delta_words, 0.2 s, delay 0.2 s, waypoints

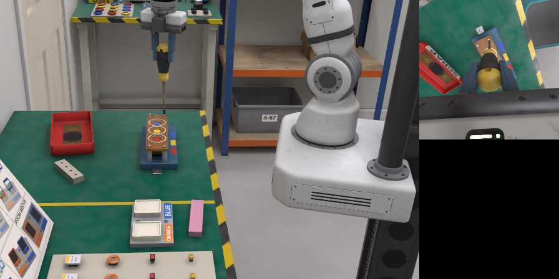R -106 459 1391, 0 100 0, 96 0 -28, 31. Base. Camera 691, 2 45 89, 100 -4 0

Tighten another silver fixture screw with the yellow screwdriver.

R down 5 ccw 6 close 31 B500500500
